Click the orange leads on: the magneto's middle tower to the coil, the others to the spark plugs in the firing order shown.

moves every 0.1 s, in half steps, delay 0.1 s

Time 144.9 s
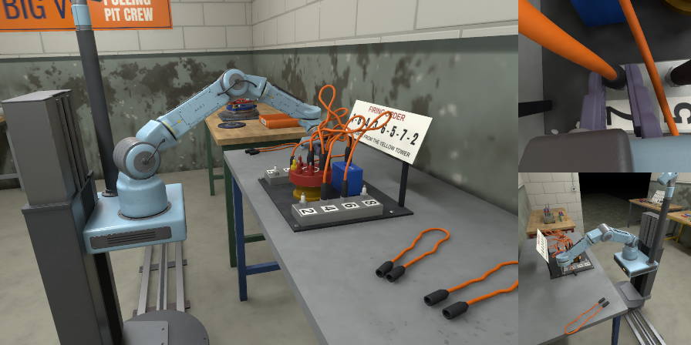C519 R557596549523565427404501470018e475530565

R502528500
R502508500
R500500500
R500498500
R500496500
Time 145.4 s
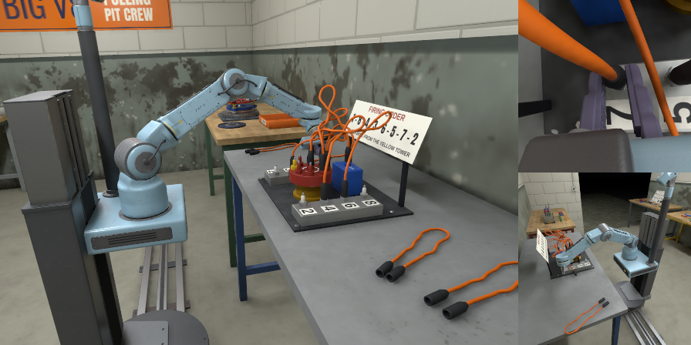C519 R557596549522566428404500471018e474529565

hold
R500496502502500502500
hold
hold
R500500500
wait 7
R500500500500500500510
R500500500500500500507
R500498500
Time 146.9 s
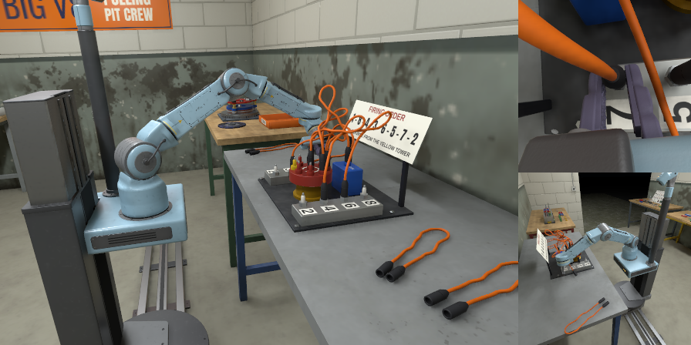C519 R557596549523566428404501471021e474528565

hold
R500500500500500502500
R502500502
R504500501
R500490514504500501500
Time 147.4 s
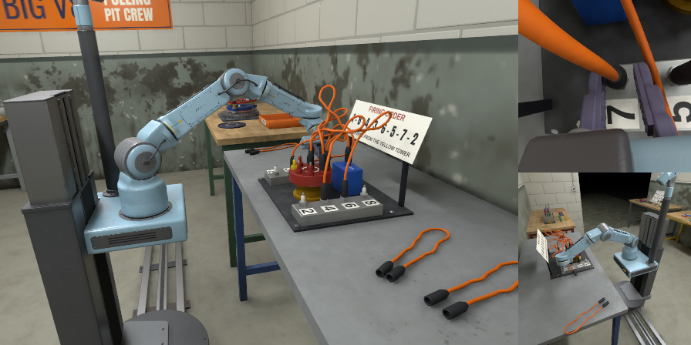C519 R558596550522566429404500471025e475529564

R492472534509498505500
R480466562518496509500
R469472589527494514503
R463484592536492520500
R461500580543490523500
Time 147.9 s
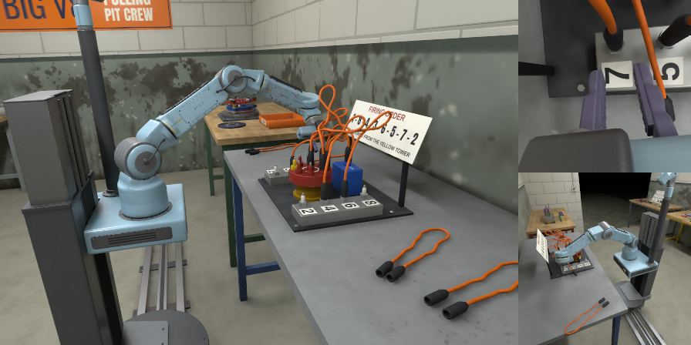C519 R551589568516582445406496466028e471524564

R465508557547490524500
R464510539549488526500
R465510520547488526500
R469510507547490524500
R475510494540492521500
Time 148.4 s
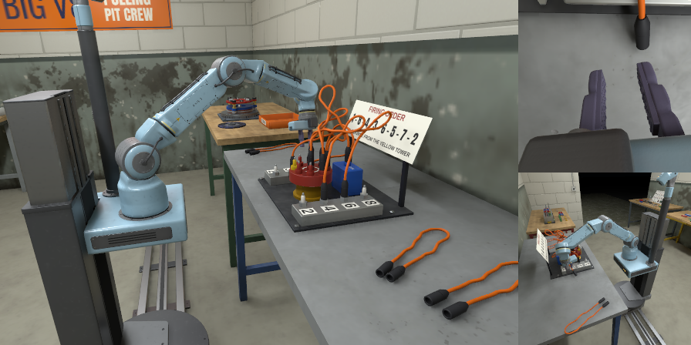C519 R542591578499599486412492454028e473515550

R480510477531492517500
R488508480520496511500
R496504489
R498500498502500502500
hold
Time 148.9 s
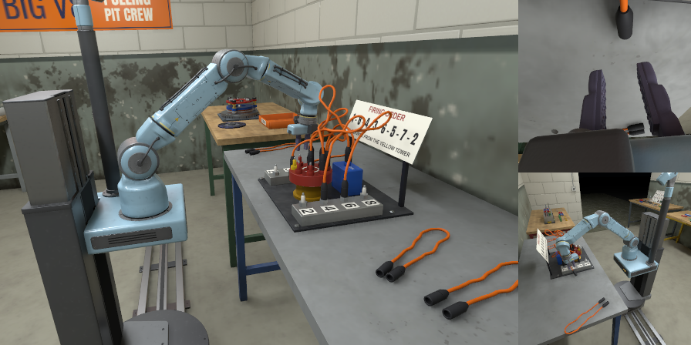C519 R539592574490600502414493450028e474512541

hold
hold
R495524497504498501500
R489546494509498505500
R486554490513498504500
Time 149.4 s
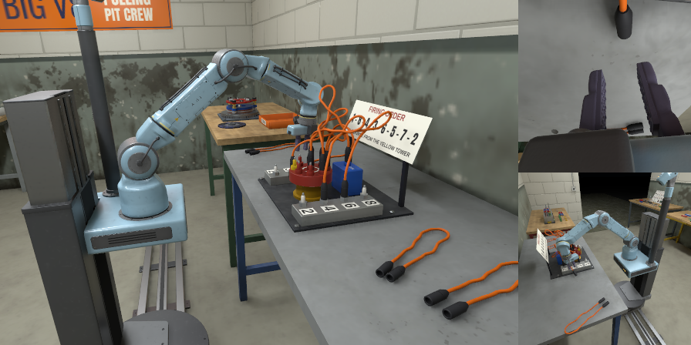C519 R538596574489599505414493449028e476512540

R484554491513498504500
R490546492509498503500e517512479
R501534492
R504526489
R504524489
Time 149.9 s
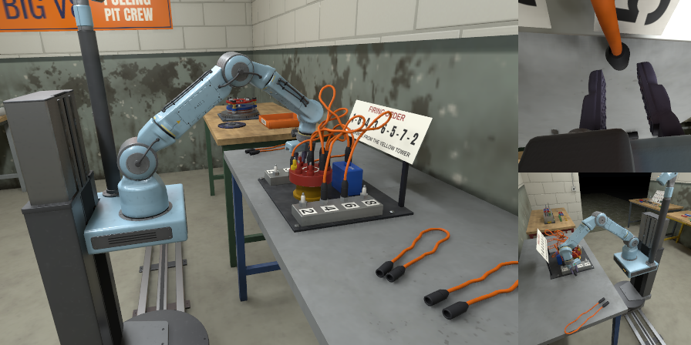C519 R536608571487598512415495447028e479515535

R500516490
R495504495
hold
R498500500
R500500500500500500472
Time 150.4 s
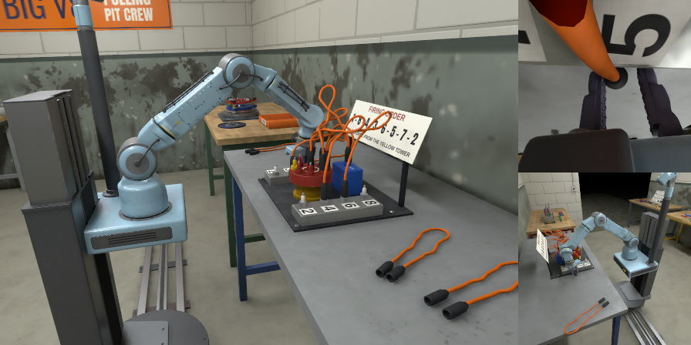C519 R536610570487598512415495447028e480515535

hold
R500500500
hold
hold
hold
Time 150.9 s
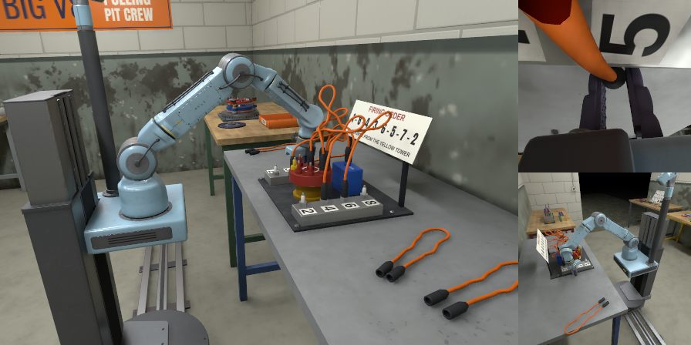C519 R536610570487598512415495447018e480515535

hold
hold
R502474498495494493500
R501448494487488484500
R487432486479484475500
